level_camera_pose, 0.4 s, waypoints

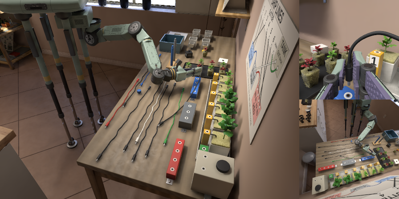R 267 628 1041, 94 5 33, 33 -3 -94, 11. Base. Camera 724, -1 63 78, 100 1 0
R567657510594505533533497406011 B500500500

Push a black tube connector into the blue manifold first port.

R567662510594505533533497406000
